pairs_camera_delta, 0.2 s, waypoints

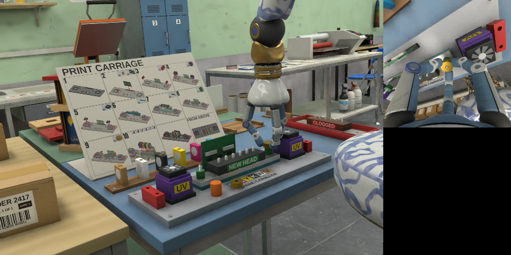R 179 32 861, 7 96 27, 93 4 -37, 19, tips 0 -18 146, 15 9 146, -12 12 146. Base. Camera 304, -8 -97 -24

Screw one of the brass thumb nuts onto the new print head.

position x=+0 y=+0 z=+0 grip=+1 thumb thumb_x=+0 thumb_y=-1 thumb_z=+0 index index_x=+1 index_y=+1 index_z=+0 middle middle_x=-1 middle_y=+0 middle_z=+0 | base forward=+0 left=+0 turn_left=+0.0
